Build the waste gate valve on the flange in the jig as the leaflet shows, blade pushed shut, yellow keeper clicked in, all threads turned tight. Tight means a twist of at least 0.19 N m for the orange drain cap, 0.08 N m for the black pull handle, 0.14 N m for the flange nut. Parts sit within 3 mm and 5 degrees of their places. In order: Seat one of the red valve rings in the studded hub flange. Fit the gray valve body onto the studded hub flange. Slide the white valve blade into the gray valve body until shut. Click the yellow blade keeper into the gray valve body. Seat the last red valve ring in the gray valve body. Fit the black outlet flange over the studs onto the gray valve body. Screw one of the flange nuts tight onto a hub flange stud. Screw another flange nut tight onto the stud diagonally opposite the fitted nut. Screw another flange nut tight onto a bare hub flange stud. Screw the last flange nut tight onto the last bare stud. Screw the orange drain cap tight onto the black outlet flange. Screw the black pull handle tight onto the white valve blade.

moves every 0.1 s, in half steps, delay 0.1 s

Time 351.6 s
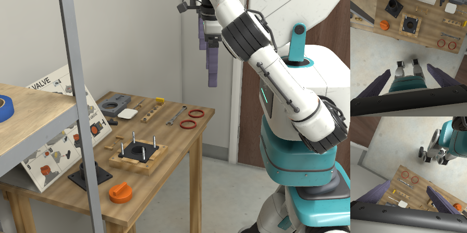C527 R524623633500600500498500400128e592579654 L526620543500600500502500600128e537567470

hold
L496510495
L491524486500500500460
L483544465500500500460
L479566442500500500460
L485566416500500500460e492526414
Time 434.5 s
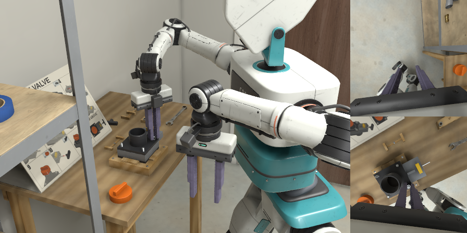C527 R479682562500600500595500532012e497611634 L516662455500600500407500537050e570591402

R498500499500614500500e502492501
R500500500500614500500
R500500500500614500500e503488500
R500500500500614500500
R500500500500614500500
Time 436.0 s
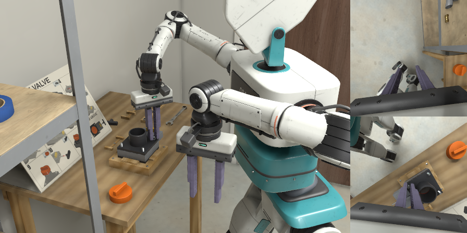C527 R479682561500600500406500465012e499604633 L516662455500600500407500537050e570591402

hold
R500500500500500500500
hold
R500500500500500500510
R500500500500500500507
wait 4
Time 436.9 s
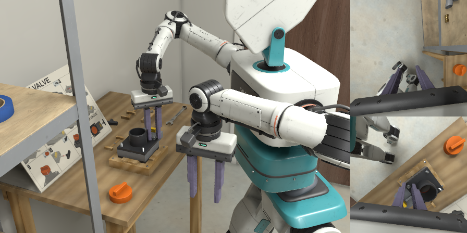C527 R479682561500600500406500467019e499604633 L516662455500600500407500537050e570591402

R500500500500492500500
R500500500500452500500
R500500500500408500500e499506502
R500500500500390500500
R500500500500386500500
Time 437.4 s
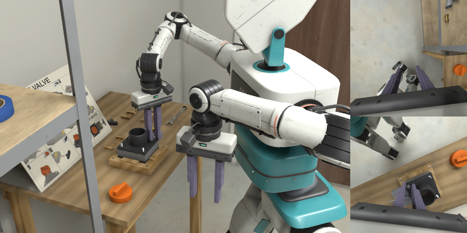C527 R479682561500600500431500427019e499606634 L516662455500600500407500537050e570591402

R500500500500386500500e499506502
R500500500500386500500
R500500500500386500500
R499502502500386500500e499508502
R499500502502386501500
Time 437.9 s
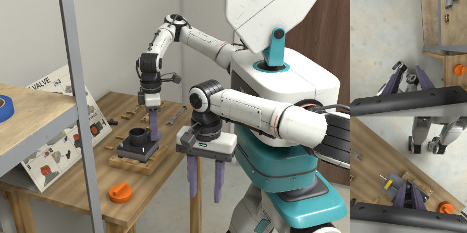C527 R479682561500600499533499405019e498608634 L516662455500600500407500537050e570591402

R500500500502386501500
R501500498500386500500e499506502
R500500500500386500500
R500500500500386500500
R500500500500386500500e498504499
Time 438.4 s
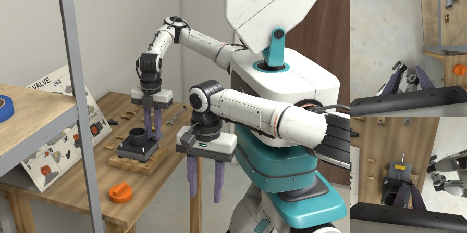C527 R479682562500600500599500485019e498611634 L516662455500600500407500537050e570591402

R500500500500386500500
R500500500500386500500
R500500500500386500500
R500500500499386502500e500504500
R500500500499386502500
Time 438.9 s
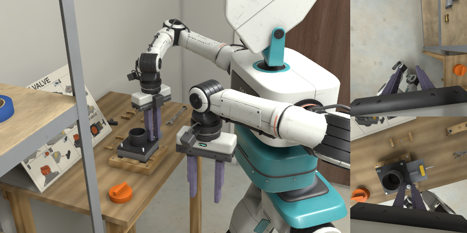C527 R479682561500600500559500581019e497613635 L516662455500600500407500537050e570591402

R500500500500386500500
R500500500500386500500e498504496
R500500500500386500500
R500500500500386500500
R500500500500394500500e498504499
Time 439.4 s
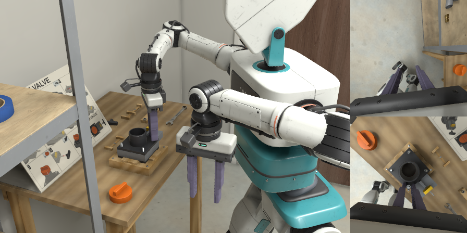C527 R479682561500600500455500589019e497615635 L516662455500600500407500537050e570591402

R500500500500434500500
R500500500500478500481
hold
hold
hold
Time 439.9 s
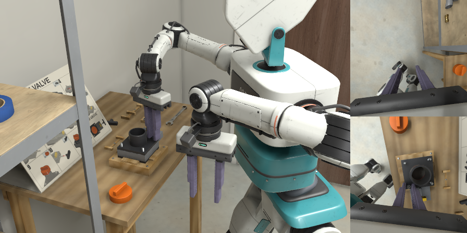C527 R479682561500600500424500565019e497615635 L516662455500600500407500537050e570591402

hold
hold
R500500500500508500500
R500500500500548500500
R500500500500592500500
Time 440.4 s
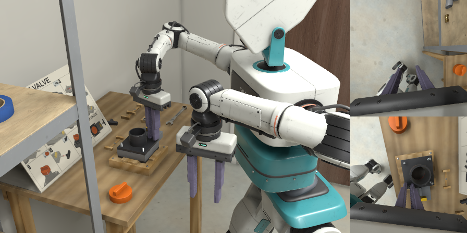C527 R479682561500600500429500570012e497615635 L516662455500600500407500537050e570591402

R500500500500610500500e503490502
R500500500500612500500
R500500500500614500500
R500500500500614500500e501492498
R500500500500614500500
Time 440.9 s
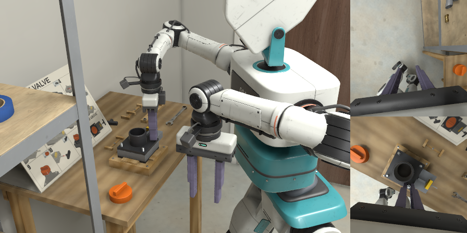C527 R479682562500600500526500597012e497613635 L516662455500600500407500537050e570591402

R500500500500614500500
R500500500500614500500e501492498
R501500498500614500500
R501500498500614500500
R500500500500614500500e503488500
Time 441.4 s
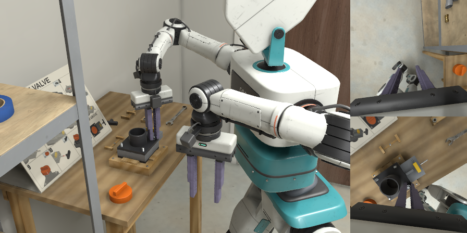C527 R479682562500600500598500522012e497611635 L516662455500600500407500537050e570591402

R500500500500614500500
R500500500500614500500
R498500499500614500500e501490498
R498500499500614500500
R498500499500614500500
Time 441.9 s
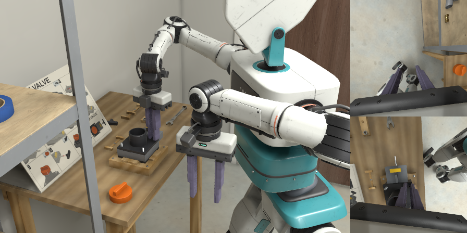C527 R479682561500600500565500424012e498609634 L516662455500600500407500537050e570591402

R500500500500614500500e501490498
R500500500500614500500
R498500499500614500500
R498500499500614500500e502488497
R498500499500614500500
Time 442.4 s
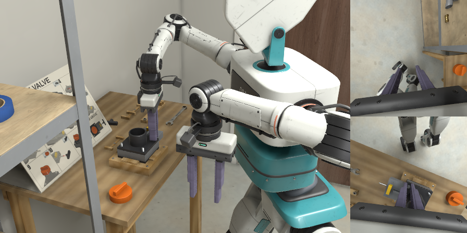C527 R479682561500600500462500407012e498606634 L516662455500600500407500537050e570591402

R500500500500614500500
R500500500500606500500e503490500
R500500500500566500500
hold
R500500500500504500500
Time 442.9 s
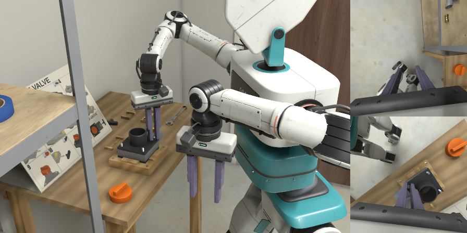C527 R479682561500600500406500466012e499604633 L516662455500600500407500537050e570591402

hold
hold
R500500500500498500510
R500500500500498500507
hold
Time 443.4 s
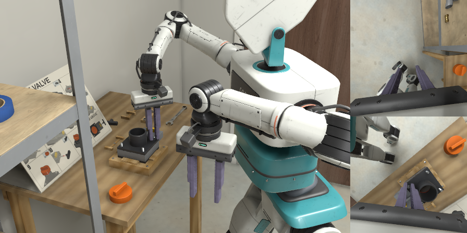C527 R479682561500600500406500466012e499604633 L516662455500600500407500537050e570591402

hold
R500500500500492500500
R500500500500452500500
R500500500500410500500e499506502
R500500500500390500500
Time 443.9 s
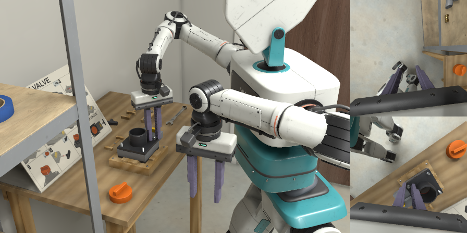C527 R479682561500600500417500444019e499605633 L516662455500600500407500537050e570591402

R500500500500386500500
R499500502500386500500e499508502
R499500502500386500500
R500500500500386500500
R500500500500386500500e498504499
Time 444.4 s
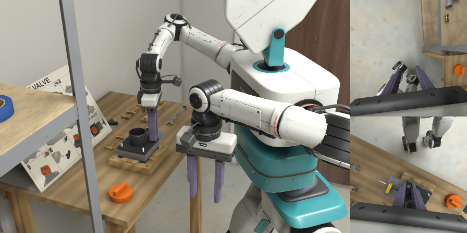C527 R479682561500600500511500401019e498608634 L516662455500600500407500537050e570591402

R500500500500386500500
R500500500500386500500
R500502500500386500500
R500500500500386500500e498504499
R500500500502386501500
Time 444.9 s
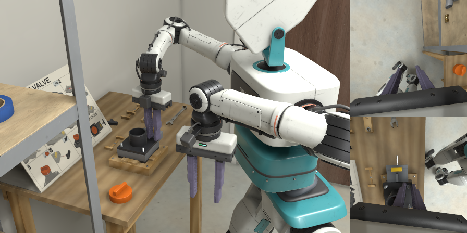C527 R479683561500600500593500464019e498610634 L516662455500600500407500537050e570591402

R500500500500386500500
R500500500500386500500e499506502
R500500500499386502500
R501500498499386502500
R500500500500386500500e500502500
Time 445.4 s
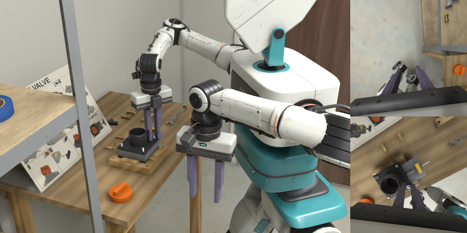C527 R479682561500600500575500566019e497613635 L516662455500600500407500537050e570591402

R499500502500386500500
R500500500500386500500
R500500500500386500500
R500500500500386500500e498504499
R500500500500386500500
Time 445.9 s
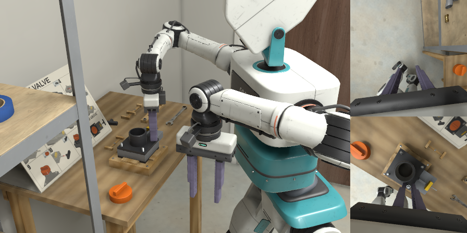C527 R479682561500600500476500597019e497614635 L516662455500600500407500537050e570591402

R500500500500394500500
R500500500500434500500
R500500500500478500481
Re502492501
hold
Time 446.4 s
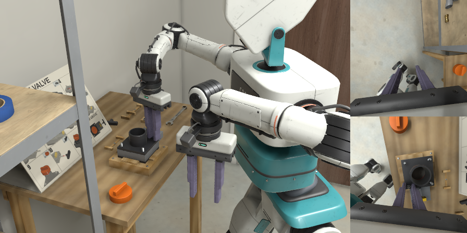C527 R479682561500600500424500565019e497615635 L516662455500600500407500537050e570591402

hold
hold
hold
R500500500500508500500
R500500500500548500500
